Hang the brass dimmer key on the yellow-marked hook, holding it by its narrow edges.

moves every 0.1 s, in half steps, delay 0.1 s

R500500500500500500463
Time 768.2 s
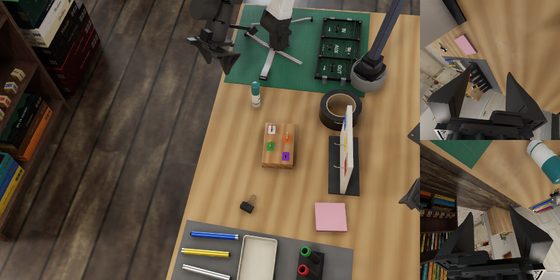C557 R471753471466580450574490433075 L582754351439579493562543434075

R510494483503488499500
R525486456505468498500
R537480435508448497500
R547480423507438499500
R554486422507432499500
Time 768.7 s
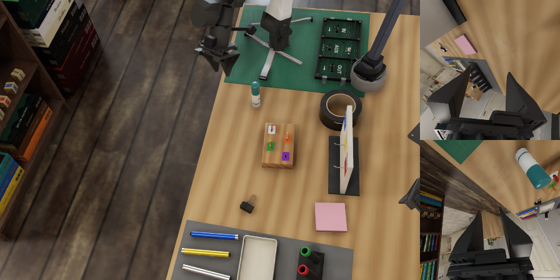C557 R477751460481582446590492456038 L582754351439579493562543434075

R560494424508430497500
R561498427510430498500
R558498428507430499500
R550496426507430499500
R540496424506430496500
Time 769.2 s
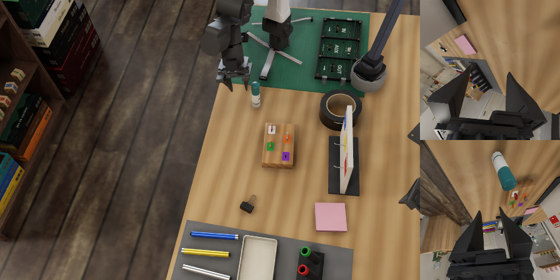C557 R490750442511585449599494512038 L582754351439579493562543434075

R531498420504430495500
R522500415501430494500
R518508418497430492500
R521518422496430489500
R528530436493434486500
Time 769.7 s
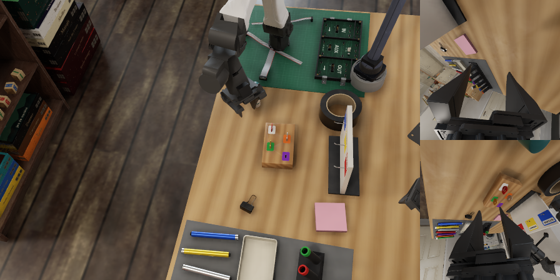C557 R494750424537584461580493560038 L582754351439579493562543434075

R531538448490438484500
R533540462488444483500
R533538471487450485500
R532532479487460485500
R528526487487468485500
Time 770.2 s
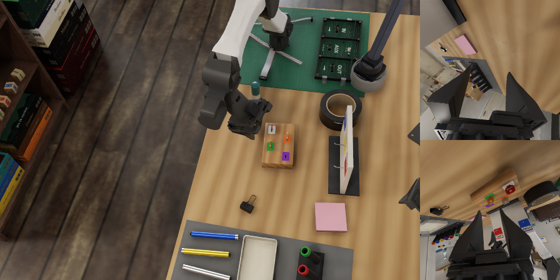C557 R500759413560576476543495590038 L582754351439579493562543434075

R527524495491474487500
R525524503495480487500
R520518505498488490500
hold
R511510505
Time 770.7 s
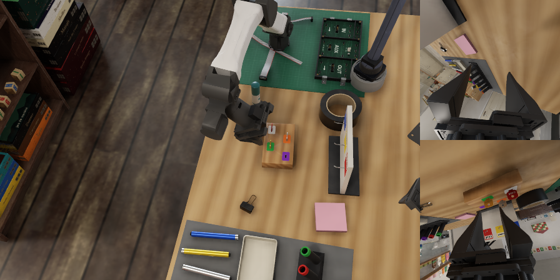C557 R504763412569570481527499596038 L582754351439579493562543434075

hold
hold
R509508504502496496500
R514512504498490495500
R517518501492484494500
R520524496489482495500
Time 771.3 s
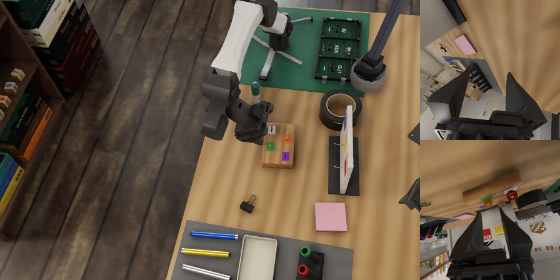C557 R504763412570569482525500597038 L582754351439579493562543434075

R519528491486482496500
R519530491488484497500
R520528494493488497500
R518516495495494497500
R516504494494498499500
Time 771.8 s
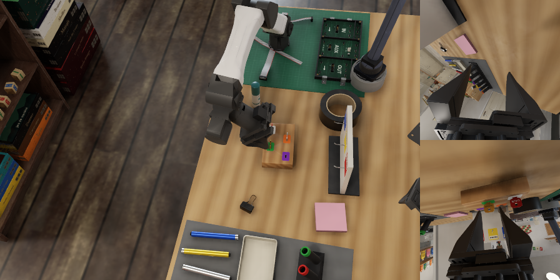C557 R508767411573567484512510599038 L582754351439579493562543434075

hold
R511496496
hold
hold
hold
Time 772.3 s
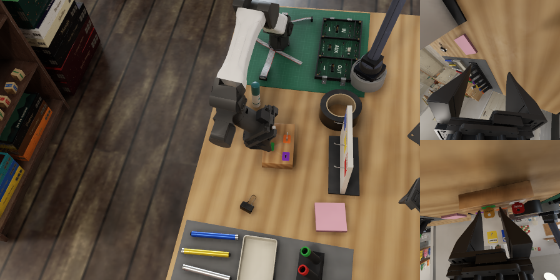C557 R509769411573567484512511599038 L582754351439579493562543434075

R506486496496500500482
hold
R504488495
hold
hold
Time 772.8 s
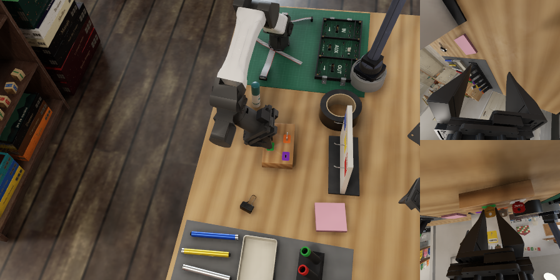C557 R509769411573567484512511599022 L582754351439579493562543434075

hold
R504470495
R504452497
R504440497
R506436496
R505438498
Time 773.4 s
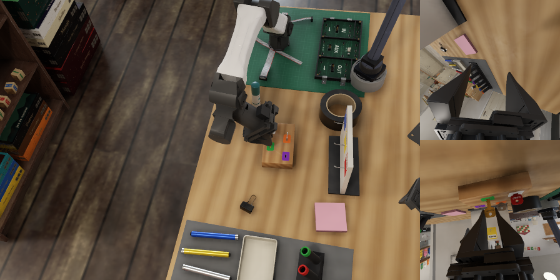C557 R509764411573567484512511599022 L582754351439579493562543434075

R505444498
R505458498
hold
hold
R506480501
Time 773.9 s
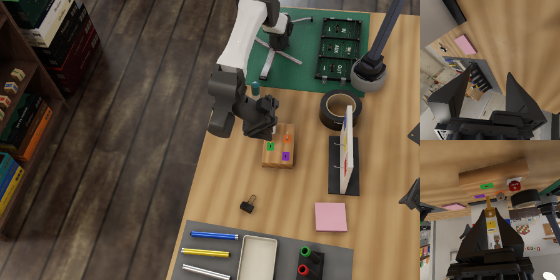C557 R509758410572567484511512599022 L582754351439579493562543434075

hold
R507478499
R517462483494504504500
R529442467491508509500
R551436457490510511500
R570442458494512508500
R581458467500512504500
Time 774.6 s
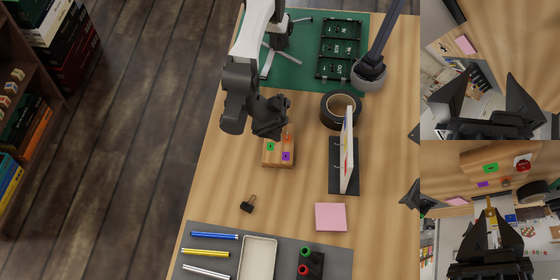C557 R516751405569569479516513598022 L582754351439579493562543434075

R577472476501510503500
R570478482499508502500
R564480486497508501500
R555486490
R545494493497504501500
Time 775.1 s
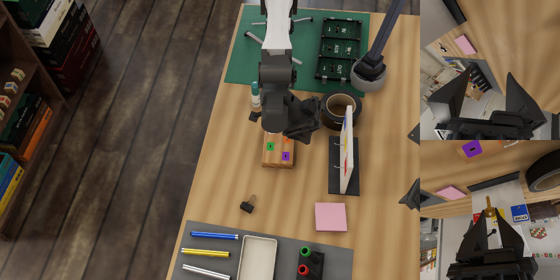C557 R534747400567570476524510597022 L582754351439579493562543434075

R534498494
R524498496
R514494498
hold
hold
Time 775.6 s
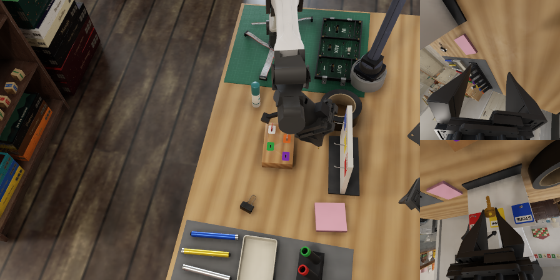C557 R541749399567570476525509596022 L582754351439579493562543434075

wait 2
R512490497496500500500
R522494495
R529494496
R527494495496500500500
R521492497496500500500
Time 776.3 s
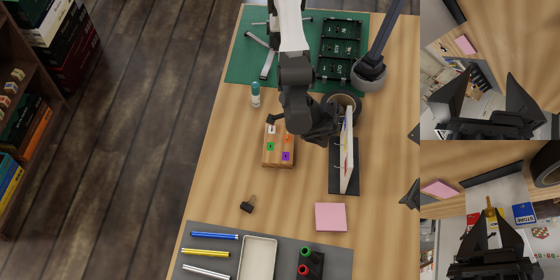C557 R545749398568569476524509597022 L582754351439579493562543434075

R517492497
R512494497496500500500
R511492496
hold
hold
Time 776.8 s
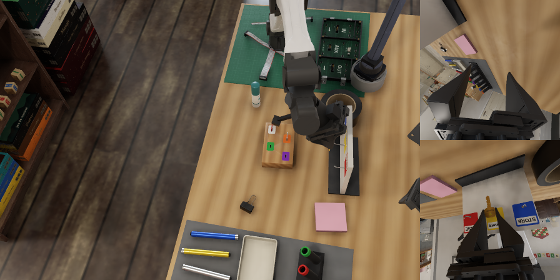C557 R548750398569569476524509597022 L582754351439579493562543434075

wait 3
R505490498
R508492497
R508492497
R508492497
R510494498
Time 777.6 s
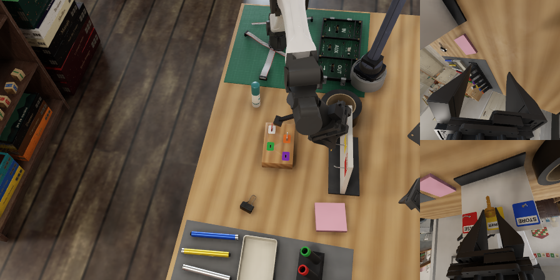C557 R549750398569569476524510597022 L582754351439579493562543434075

R512494497
R514496498
R512496497
R512498497
R511496496
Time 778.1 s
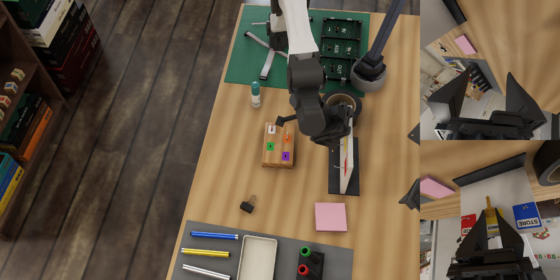C557 R550751398568569476524509597022 L582754351439579493562543434075

R511494496
R511492496
R512492497
R512494497
hold
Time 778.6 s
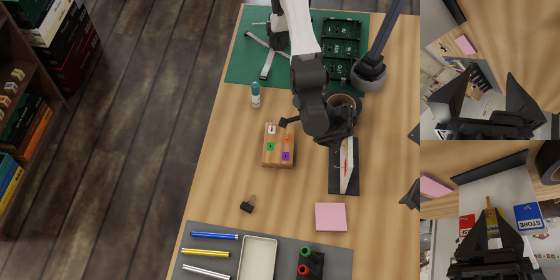C557 R552752397569569476524510597022 L582754351439579493562543434075

hold
hold
R503496499496500500523
hold
R503494499
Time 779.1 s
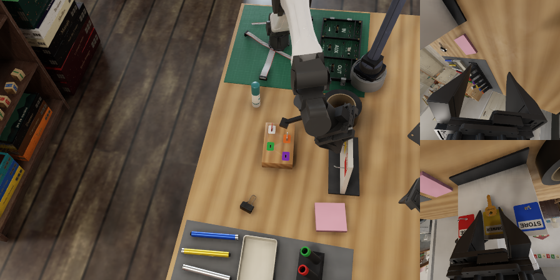C557 R553752397569569476524510597044 L582754351439579493562543434075

hold
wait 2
R498488499
R477484507
R456480519498500499500
R434476529
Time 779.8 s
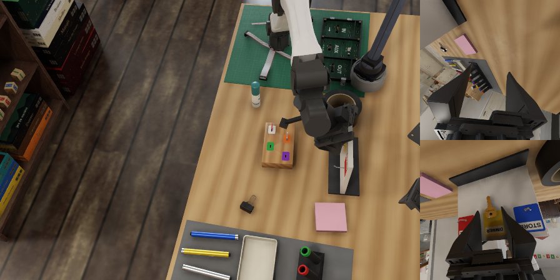C557 R551752397568569475524511596045 L582754351439579493562543434075

R426472532
R432466528498500499500
R443460522496500498500
R455460516
R465462513
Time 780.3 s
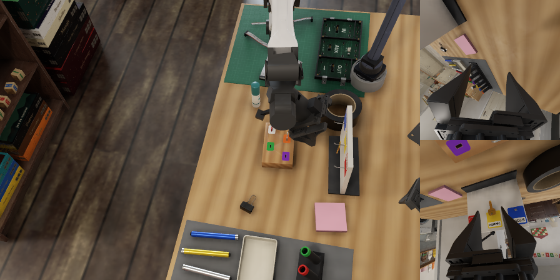C557 R535749403568569476525510596045 L582754351439579493562543434075

R481468509
hold
hold
hold
hold
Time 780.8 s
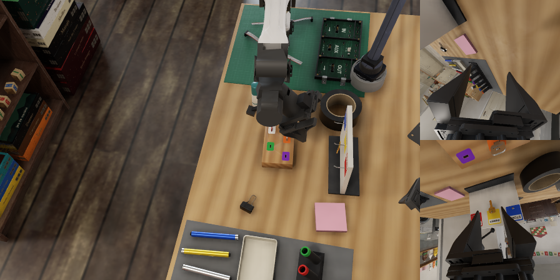C557 R531747404568569475525510596045 L582754351439579493562543434075

hold
hold
hold
hold
hold
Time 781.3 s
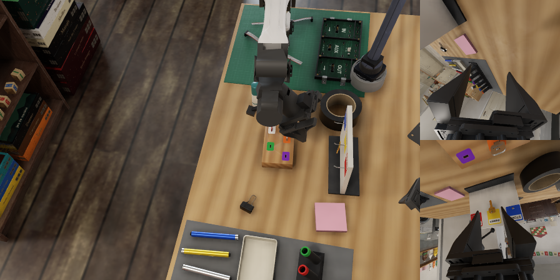C557 R531747404568569475525510596045 L582754351439579493562543434075

done
